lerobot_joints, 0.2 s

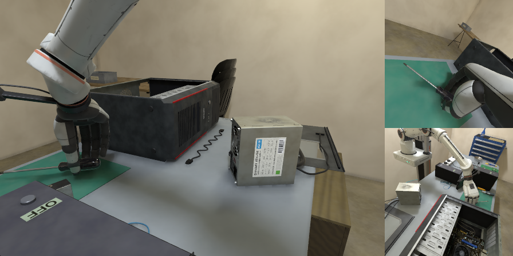R joints -79 66 51 -42 38 48, 263 836 37, -5 6 -100, 70 71 1, 24, tips 22 45 176, 30 90 178, 6 90 178, -17 88 171, -40 88 155. Torso joints 491. Camera -50 318 314, 82 46 -33, 49 -87 -1
{"j1.pos": -79.1, "j2.pos": 66.1, "j3.pos": 51.1, "j4.pos": -41.8, "j5.pos": 37.8, "j6.pos": 47.8, "grip.pos": 17, "thumb_x.pos": 22.4, "thumb_y.pos": 44.9, "thumb_z.pos": 175.8, "index_x.pos": 30.4, "index_y.pos": 90.2, "index_z.pos": 178.4, "middle_x.pos": 5.6, "middle_y.pos": 89.6, "middle_z.pos": 177.6, "ring_x.pos": -17.3, "ring_y.pos": 87.8, "ring_z.pos": 171.2, "little_x.pos": -39.6, "little_y.pos": 88.3, "little_z.pos": 155.4, "t1.pos": 491.4}

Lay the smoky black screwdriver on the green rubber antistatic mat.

{"j1.pos": -79.1, "j2.pos": 66.3, "j3.pos": 51.2, "j4.pos": -42.1, "j5.pos": 37.5, "j6.pos": 48.4, "grip.pos": 6, "thumb_x.pos": 23.4, "thumb_y.pos": 62.9, "thumb_z.pos": 170.8, "index_x.pos": 29.5, "index_y.pos": 76.8, "index_z.pos": 174.3, "middle_x.pos": 5.8, "middle_y.pos": 86.0, "middle_z.pos": 176.4, "ring_x.pos": -17.3, "ring_y.pos": 87.3, "ring_z.pos": 171.5, "little_x.pos": -39.5, "little_y.pos": 89.2, "little_z.pos": 155.5, "t1.pos": 491.4}
